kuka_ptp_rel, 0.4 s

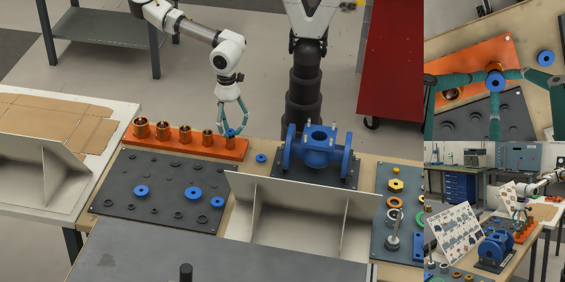R joints 78 63 -98 137 70 -78 36, 411 -205 78, 2 5 -100, 77 64 5, 24, tips 0 -17 198, 17 10 199, -15 10 199. Torso joints 386. Base. Camera 2029 156 1445, -74 -19 -65, -24 97 -2

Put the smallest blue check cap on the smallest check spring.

PTP_REL {A1 -0.61, A2 -0.21, A3 -0.26, A4 -0.38, A5 -0.74, A6 0.38, A7 0.00}
GRIP(9.4)
